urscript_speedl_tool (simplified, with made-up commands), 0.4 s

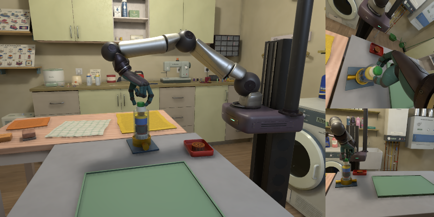R -94 171 868, 0 100 0, 99 0 -17, 38, tips 15 20 124, 24 73 125, 6 73 125, -10 41 66, -21 39 59. Base. Camera 1187, 0 22 97, 100 0 0

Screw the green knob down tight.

speedl(in_tool([-0.002, 0.000, 0.000, 0.00, 0.00, 0.11]), a=5)
rq_move(178)
set_thumb([0.000, 0.012, 0.000])
set_index([0.000, -0.013, 0.000])
set_middle([0.000, -0.013, 0.000])
set_ring([0.000, 0.000, 0.000])
set_little([0.000, 0.000, 0.000])
set_base([0.000, 0.000, 0.000])
